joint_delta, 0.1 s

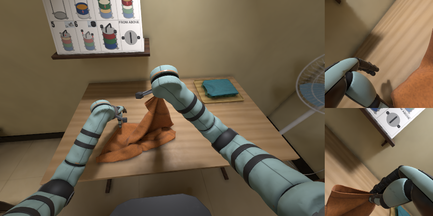R joints 56 12 -30 109 53 -134 95, 531 -28 1032, 21 0 -98, 98 0 21, 0, tips 14 33 105, 18 41 105, 4 40 106. L joints 32 18 -15 97 42 -94 48, 552 169 840, 0 0 -100, -99 12 0, 81, tips 13 11 103, 18 -89 104, 4 -90 105. Torso joints 258. Base. Head -5 42. Camera 133 -7 1383, 66 -7 -75, -9 -100 1

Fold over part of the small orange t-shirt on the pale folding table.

Rt500513496i499494498m500495497 L503500497491499510493500t499500500i501499500m500500501
